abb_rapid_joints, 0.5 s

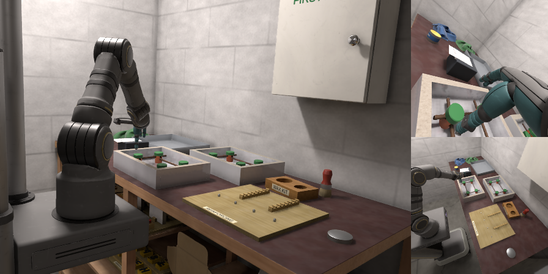R joints -44 30 3 99 -55 -7 55, 437 447 938, 15 31 -94, 62 71 33, 81, tips 13 -10 103, 18 89 104, 4 89 105. Torso joints 511. Camera -231 -779 1199, 63 76 -17, 78 -63 6
MoveAbsJ [-43.7,29.5,2.8,98.5,-54.6,-7.2,54.9], vmax, fine, tool0;
g_MoveTo 80.6;
Set_thumb [12.5,-9.8,103.4];
Set_index [17.9,89.2,104.2];
Set_middle [3.6,89.0,104.9];
Set_torso [511.1];

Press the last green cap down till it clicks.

MoveAbsJ [-19.1,24.2,31.9,101.7,-63.8,2.7,56.5], vmax, fine, tool0;
g_MoveTo 68.4;
Set_thumb [12.7,2.4,104.9];
Set_index [17.7,80.8,104.9];
Set_middle [3.6,81.8,105.0];
